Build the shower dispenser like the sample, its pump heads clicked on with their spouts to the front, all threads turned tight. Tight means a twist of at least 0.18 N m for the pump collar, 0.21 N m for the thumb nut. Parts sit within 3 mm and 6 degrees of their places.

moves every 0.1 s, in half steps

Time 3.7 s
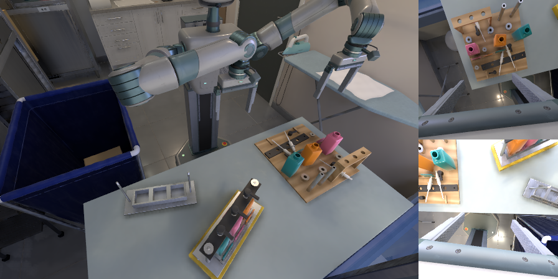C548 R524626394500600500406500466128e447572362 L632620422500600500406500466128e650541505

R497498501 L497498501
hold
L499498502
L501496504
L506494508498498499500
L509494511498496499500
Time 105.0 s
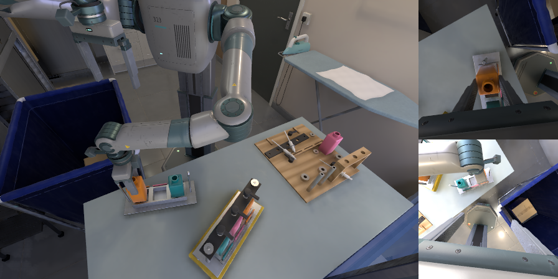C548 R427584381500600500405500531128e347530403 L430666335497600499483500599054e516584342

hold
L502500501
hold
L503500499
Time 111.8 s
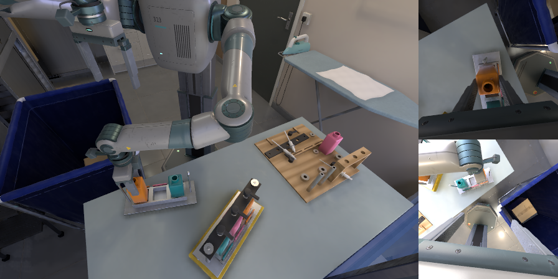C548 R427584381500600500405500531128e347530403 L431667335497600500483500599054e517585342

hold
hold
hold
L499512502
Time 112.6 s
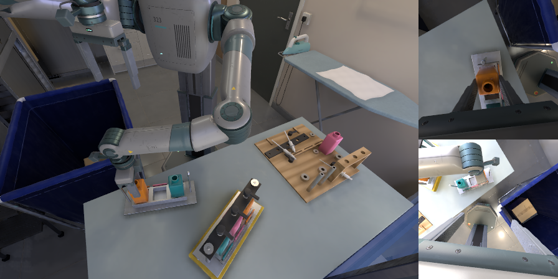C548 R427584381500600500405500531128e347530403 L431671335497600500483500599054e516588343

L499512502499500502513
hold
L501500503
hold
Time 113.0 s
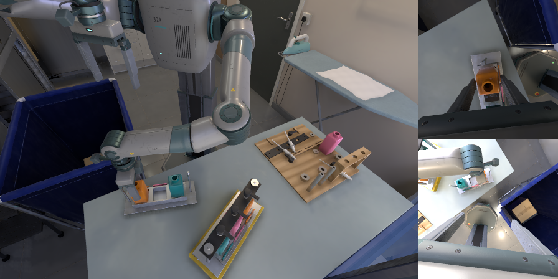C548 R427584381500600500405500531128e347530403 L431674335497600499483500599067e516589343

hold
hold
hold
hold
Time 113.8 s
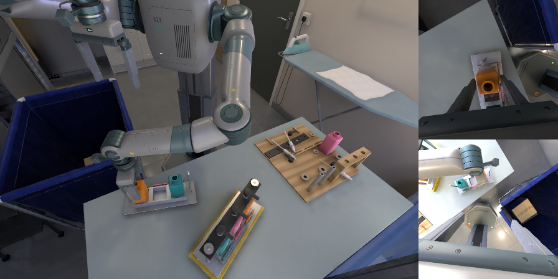C548 R427584381500600500405500531128e347530403 L431674335496600499483500599067e517589343

hold
hold
L502472501
L504444501e503466490
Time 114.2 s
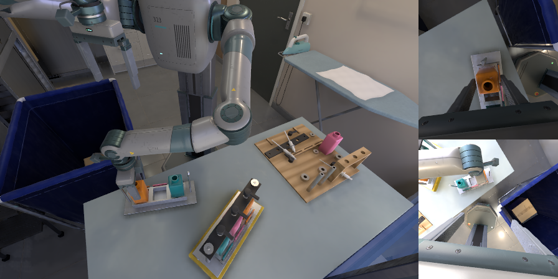C548 R427584381500600500405500531128e347530403 L431672335496600499483500599067e517589343

L515408501e518444485
L533390502
L569398502500498500500
L604418503501496498513
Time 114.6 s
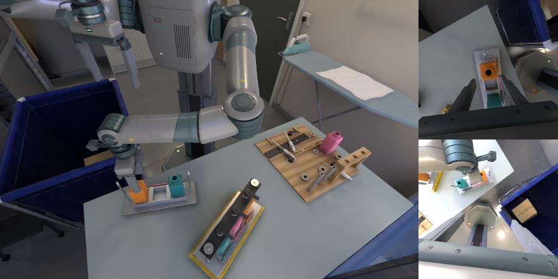C548 R427584381500600500405500531128e347530403 L437657335496600499483500599067e522580340

L630440501501494498500
L643454501
L647460500501494498500e636472515
L647460502e638466522
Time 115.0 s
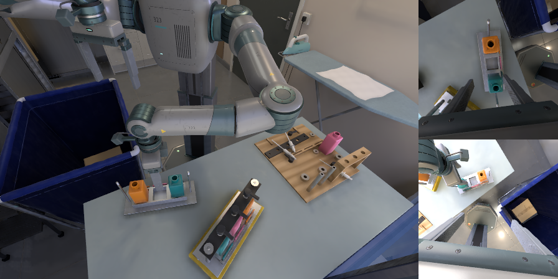C548 R427584381500600500405500531128e347530403 L459649334497600499480501598080e543575341

L647460502501494498500
L646462504
L646462504503494499500
L645462506
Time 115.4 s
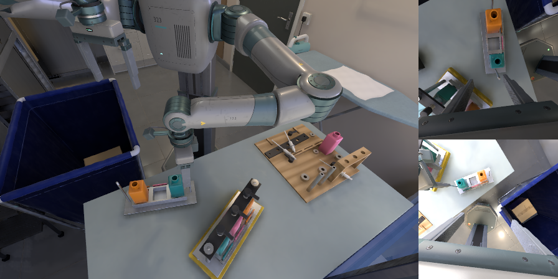C548 R427584381500600500405500531128e347530403 L482643334497600499477500597080e566570347

L646460510501494498500
L645462514501494498500
L646466518e624474578
L644470522501494498500e617474585
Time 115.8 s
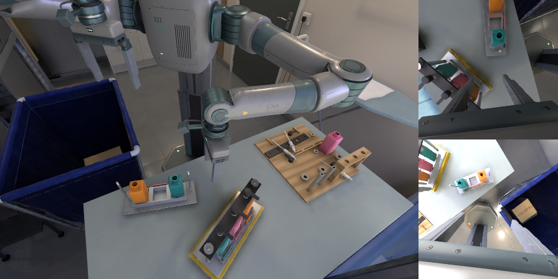C548 R428584381500600500405500531128e347530403 L506638336497600499474500597080e587566358

L645480527501494498500
L646488531501494498500
L647494533501494498500
L646498535501494498500
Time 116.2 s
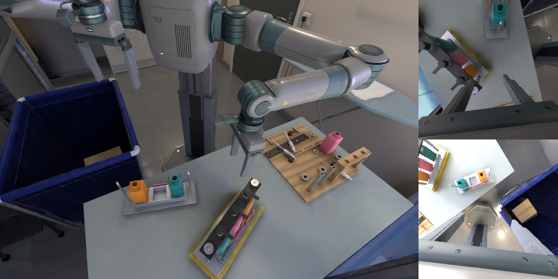C548 R428584381500600500405500531128e347530403 L529636340497600499471500596080e606564374

L644502541
L643508547501494498500
L639514552
L637520556501494498500
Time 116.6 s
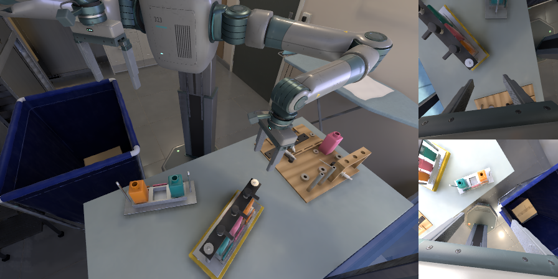C548 R428584381500600500405500531128e347530403 L549637346498600499469500595080e620562395

L636524559501494498500
L636524559501494498500
L636526559501494498500e542484628
L634524559501494498500e533486624
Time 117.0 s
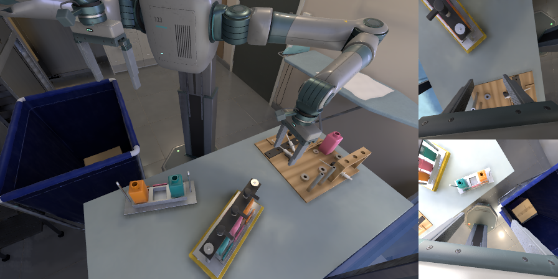C548 R428584381500600500405500531128e347530403 L571641354498600499466500594080e629560416

L634526561501494498500e525486622
L634526561e520484620
L635526563499494497500e513484616
L634526565
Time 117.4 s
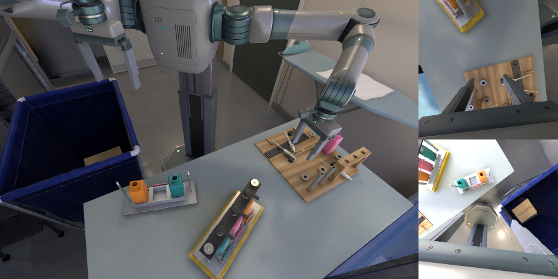C548 R428584381500600500405500531128e347531403 L592646363498600500463500593080e633557436

L631526570501494498500
L627526575501494498500e499482594
L625526581501494498500e495484591
L624526583e492486588
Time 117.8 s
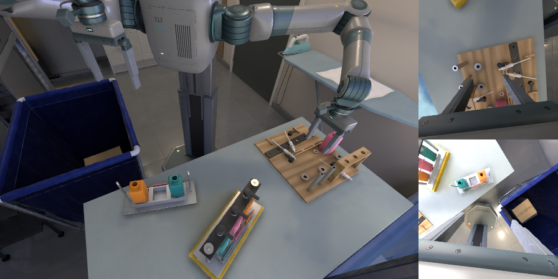C548 R428584381500600500405500531128e347530403 L615651376499600500460500592080e633554452

L622526584501494498500e491492585
L621526586
L621524586501494498500
L621526588501494498500
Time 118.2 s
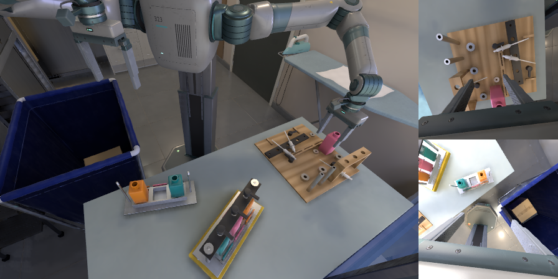C548 R428584381500600500405500531128e347530403 L632655387499600500458500591080e631553465

L621526588e488506555
L615526584499494497500
L598522574
L575518560
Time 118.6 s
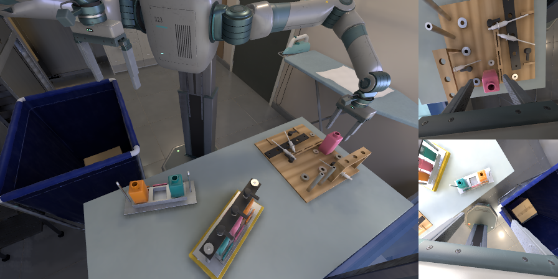C548 R428584381500600500405500531128e347531403 L652660401499600500455500589080e630554473

L546510538501498498500
hold
L508500509
hold
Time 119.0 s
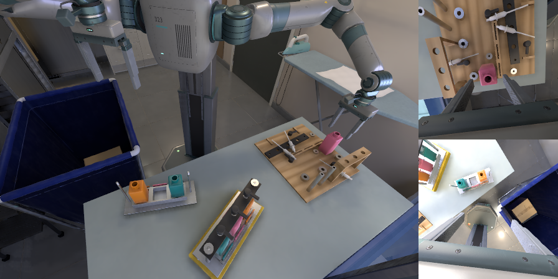C548 R428584381500600500405500531128e347531403 L657661404500600500455500589080e629554475

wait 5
L497496501
hold
hold
hold
L497516503
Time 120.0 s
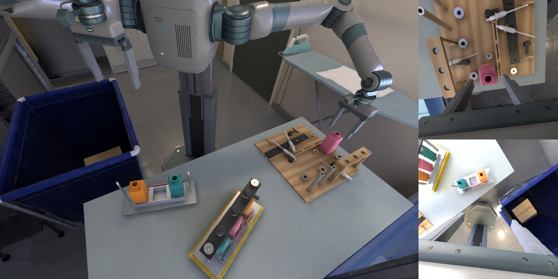C548 R428584381500600500405500531128e347531403 L657661404500600500455500589080e629554475

L497534503498498499500
L497554501
L499562502e507532479
L499560502e507534479
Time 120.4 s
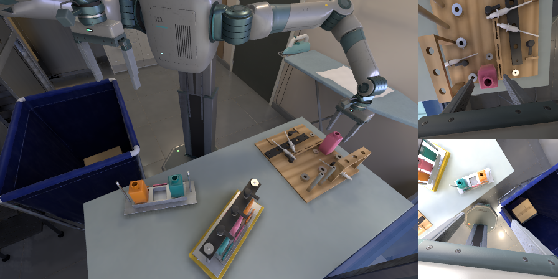C548 R428584381500600500405500531128e347531403 L656668404500600500454500589080e630557473

L499550502e506528481
L499532502500500500500e502522486
Le504510489
hold
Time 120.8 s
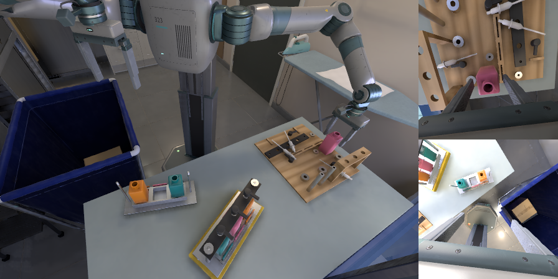C548 R428584381500600500405500531128e347531403 L657675404500600500454500589080e630561471

L497500503500500500469
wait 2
L499498502
hold
L499498502500500500495
hold
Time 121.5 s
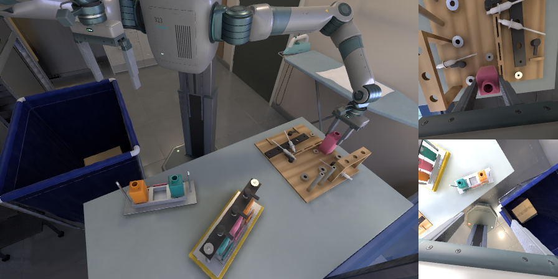C548 R428584381500600500405500531128e347531403 L656675404500600500454500589053e630560471

hold
L496472501
L491444495
L467418479
L440408459500502500500e498466506
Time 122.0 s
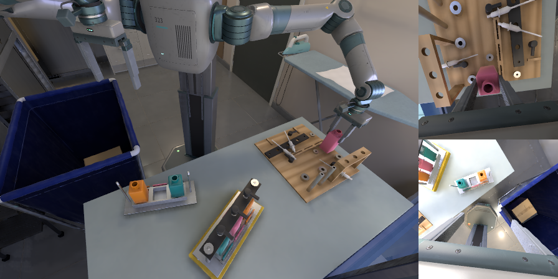C548 R428584381500600500405500531128e347531403 L655669403500600500454500589053e630557472

L414412440500504500500
L398424426500506500500
L390436420500506500500
L385440416500506500500e510490444
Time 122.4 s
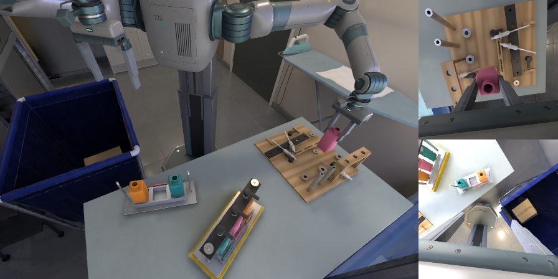C548 R427584381500600500405500531128e346530403 L641656393501600500456500590053e631552469

L384440418499506502500e510496438
L384438418499506502500e510504436
L381438421499506502500e510504425
L380438423e510510419
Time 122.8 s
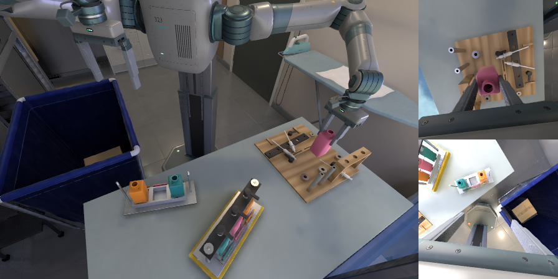C548 R428584381500600500405500531128e347531403 L625648381500600500458500591053e632552459

L379438427500506500500
L378434430500506500500
L374432435500506500500
L372432441499506502500
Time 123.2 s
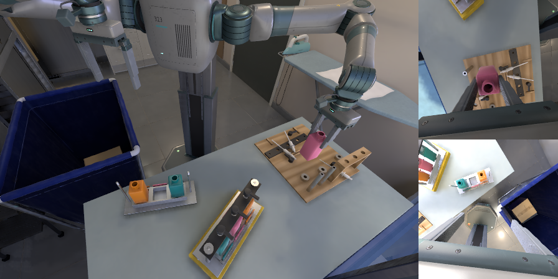C548 R428584381500600500405500531128e347530403 L606639369501600500461500592053e633553445

L371432445499506502500
L371430445499506502500
L371430445500506500500
L371430445500506500500
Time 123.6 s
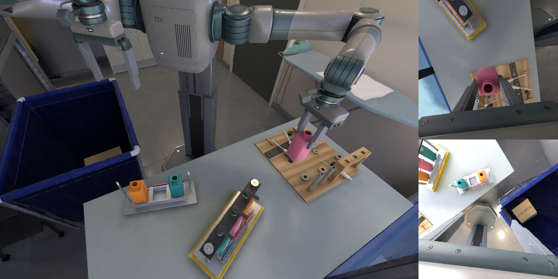C548 R428584381500600500405500531128e347530403 L583627358500600500465500593053e632556428

L371434445500506500500
L368438446499506502500
L363450449499506502500
L359462454500506500500
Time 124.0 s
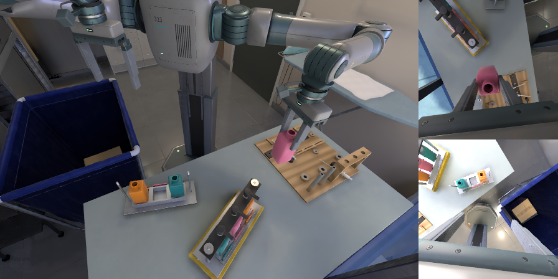C548 R428584381500600500405500531128e347530403 L563617349500600500467500595053e625559406

Re501504498 L354478458500506500500e424512353
L351488461500506500500e415508356
L349494467500506500500
L347496471499506502500
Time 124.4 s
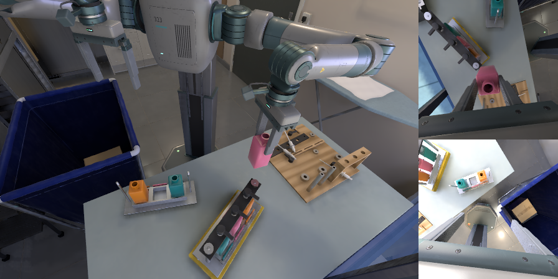C548 R428584381500600500405500531128e347530403 L540615342500600501471500596053e613561383

L346498477499506502500
L346502481497506501500
L347512486498508499500
L348524490e375512400
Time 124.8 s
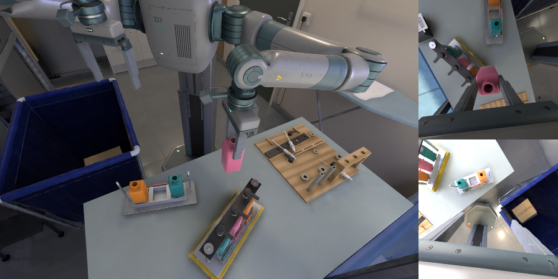C548 R428584381500600500405500531128e347530403 L516615338500600500474500597053e595562364

Re500502500 L348536494499506502500
L349542497499506502500e370524422
L351546499499506502500e371528430
L354552503499506502500
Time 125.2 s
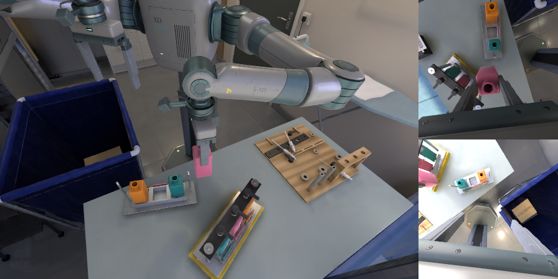C548 R427584381500600500405500531128e347530403 L492622337500600500477500597053e575565350

L354552503499506502500
L353552504499506502500
L355552507499506502500
L358558510498506499500
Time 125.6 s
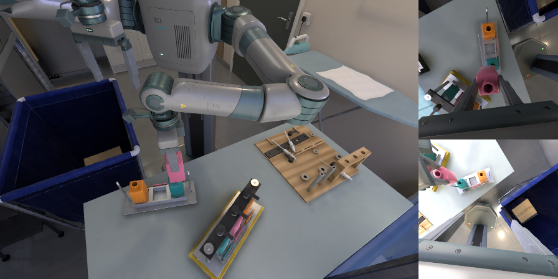C548 R427584381500600500405500531128e347530403 L469630337500600501480499598053e553570343

L370572512
L389590512497504501500
L425614509
L462630506e463572511
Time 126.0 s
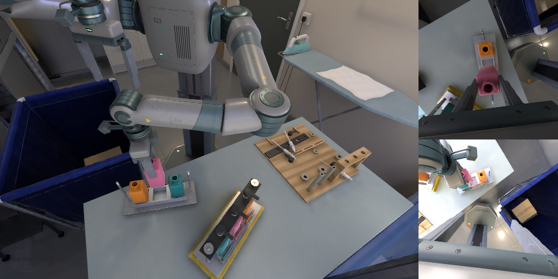C548 R427584381500600500405500531128e347530403 L450644338501600500483500598053e535579340

L488622504
L499600502
L501562503
L501530503
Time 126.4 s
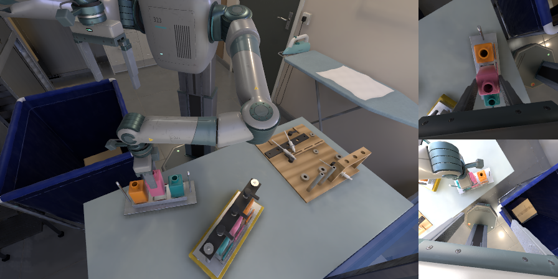C548 R427584381500600500405500531128e347530403 L449660338500600500483500598053e533588342

hold
hold
hold
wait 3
L504498501
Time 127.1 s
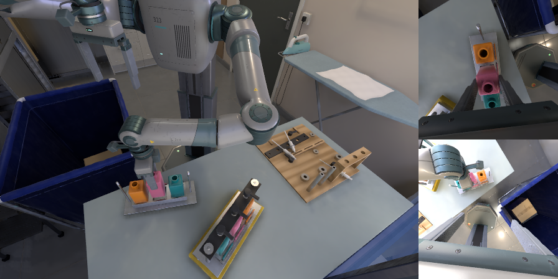C548 R427584381500600500405500531128e347530403 L449663338500600500483500599053e533589343

hold
hold
hold
hold
L499510502
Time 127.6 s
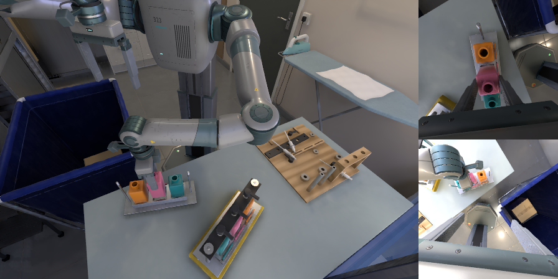C548 R427584381500600500405500531128e347530403 L449663338500600500483500599053e534589343

L499520502
L499526502
L500522500
L499514502500500500500
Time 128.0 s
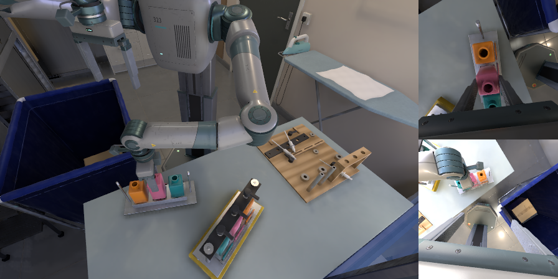C548 R427584381500600500405500531128e347530403 L449666338500600500483500599053e533591343

hold
L501502503
hold
hold
hold
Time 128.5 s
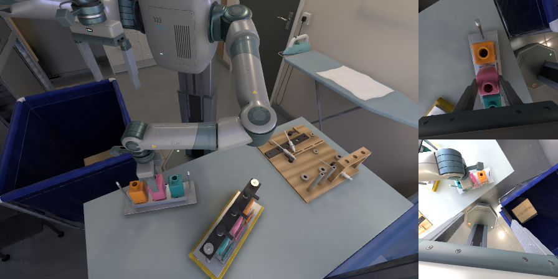C548 R427584381500600500405500531128e347530403 L449667338500600500483500599053e533591343

L499512502
L499524502
L499534504
L501534503
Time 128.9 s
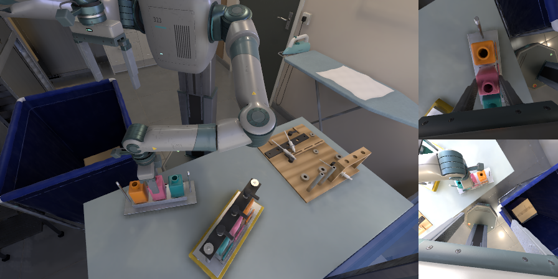C548 R427584381500600500405500531128e347530403 L449670338500600500483500599053e533593344

L501524503
L501514503500500500513
hold
hold
